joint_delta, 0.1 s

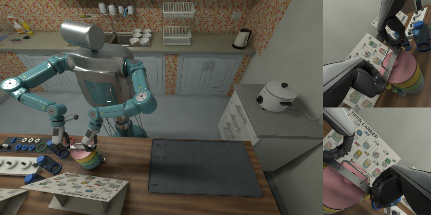R joints 90 31 -103 113 43 -73 88, 479 -83 209, 0 0 -100, 100 9 0, 18, tips 11 30 124, 22 63 125, 4 64 125. L joints 98 32 -112 119 44 -62 85, 449 72 208, 0 0 -100, -95 32 0, 18, tips 19 -31 124, 21 -66 125, 4 -63 124. Torso joints 392. Base. Camera 773 547 991, -66 -13 -74, -19 98 0

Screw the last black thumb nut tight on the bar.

R478432529462514339675485t507523492i498485495m500493498 L547532446469584699260484t497479492i499518494m501506498 B500500500
